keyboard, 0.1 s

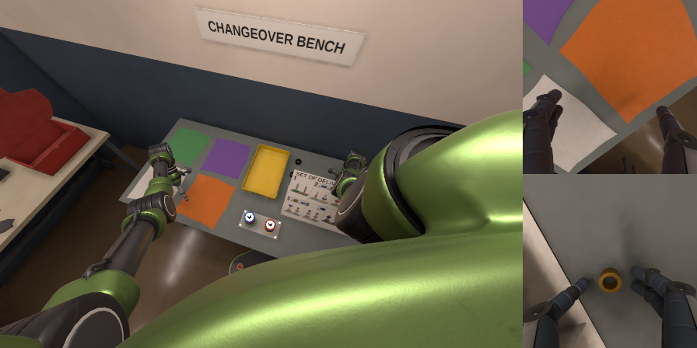R 438 957 418, 0 100 0, 55 0 84, 57, tips 0 -37 145, 12 37 147, -12 36 147. L -416 858 377, 0 100 0, 37 0 -93, 126, tips 0 75 145, 12 -74 147, -12 -74 147. Base. Head -22 62. Camera 981, 0 88 47, 100 0 0

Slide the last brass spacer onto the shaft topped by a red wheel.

R> f1
